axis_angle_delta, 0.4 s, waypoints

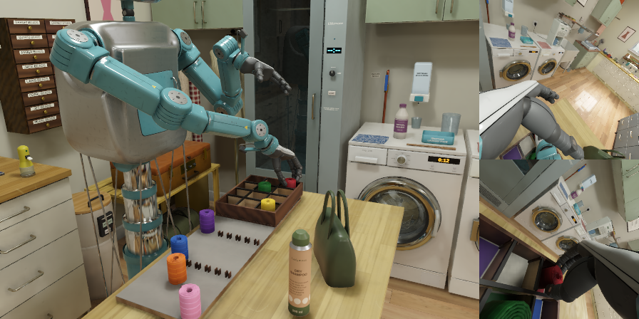R 523 162 73, 31 -9 -95, 41 91 5, 33, tips 15 22 124, 21 71 125, 4 69 125. L 464 164 394, 67 -59 -45, -48 -81 35, 96, tips 15 12 123, 21 -106 124, 4 -106 125. Base. Camera 922 -1004 551, -43 85 -31, 90 44 -2

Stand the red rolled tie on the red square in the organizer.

right position: 0.0 0.0 0.0; gripper: 3.6; thumb: 0.0 -0.2 0.0; index: 0.0 0.2 0.0; middle: 0.0 0.2 0.0
left position: 0.0 0.0 0.0
base: 0.0 0.0 0.0
